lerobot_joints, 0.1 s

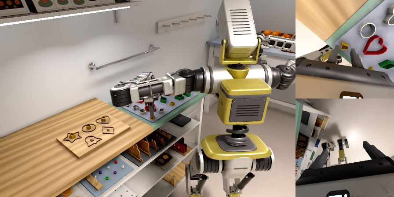R joints 113 61 -93 125 -71 98 -115, 336 -224 201, 0 0 -100, 0 -100 0, 110. L joints 94 113 -105 140 -93 81 107, 211 366 51, -1 -12 -99, 99 -15 0, 37. Torso joints 351. Base. Camera -902 410 722, 88 -2 -47, -3 -100 -3
{"right_j1.pos": 112.7, "right_j2.pos": 61.3, "right_j3.pos": -92.9, "right_j4.pos": 125.2, "right_j5.pos": -71.2, "right_j6.pos": 97.5, "right_j7.pos": -115.0, "right_grip.pos": 100, "left_j1.pos": 93.9, "left_j2.pos": 113.5, "left_j3.pos": -105.1, "left_j4.pos": 139.7, "left_j5.pos": -93.1, "left_j6.pos": 81.4, "left_j7.pos": 107.5, "left_grip.pos": 33, "t1.pos": 350.8, "forward.pos": 0.0, "left.pos": 0.0, "turn_left.pos": 0.0}

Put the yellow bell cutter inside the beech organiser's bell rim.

{"right_j1.pos": 112.7, "right_j2.pos": 61.3, "right_j3.pos": -92.9, "right_j4.pos": 125.2, "right_j5.pos": -71.1, "right_j6.pos": 97.5, "right_j7.pos": -115.0, "right_grip.pos": 100, "left_j1.pos": 93.8, "left_j2.pos": 113.5, "left_j3.pos": -105.4, "left_j4.pos": 139.6, "left_j5.pos": -93.4, "left_j6.pos": 81.1, "left_j7.pos": 107.4, "left_grip.pos": 33, "t1.pos": 350.8, "forward.pos": -0.1, "left.pos": 0.0, "turn_left.pos": 0.0}
